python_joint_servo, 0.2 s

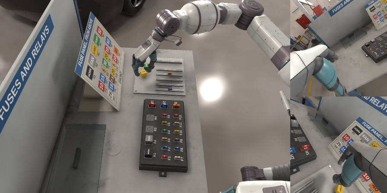R joints 142 73 -96 102 97 -58 -2, 766 -398 104, 4 3 -100, 86 50 5, 23, tips 21 28 153, 22 88 154, 9 55 93. L joints 151 70 -67 136 -84 101 -114, 501 247 288, 0 0 -100, -100 0 0, 119, tips 22 14 152, 30 -130 154, 6 -130 154. Torso joints 279. Camera 740 411 905, 1 -63 -77, -100 -4 1
right.servo_j([2.473, 1.275, -1.682, 1.773, 1.701, -1.008, -0.032])
right.gripper.move(0.023)
right.move_thumb(0.021, 0.028, 0.153)
right.move_index(0.022, 0.088, 0.154)
right.move_middle(0.009, 0.055, 0.093)
left.servo_j([2.644, 1.219, -1.174, 2.373, -1.473, 1.762, -1.992])
left.gripper.move(0.119)
left.move_thumb(0.022, 0.014, 0.152)
left.move_index(0.030, -0.130, 0.154)
left.move_middle(0.006, -0.130, 0.154)
torso.move(0.279)

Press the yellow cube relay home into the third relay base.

right.servo_j([2.475, 1.308, -1.680, 1.737, 1.636, -1.024, 0.041])
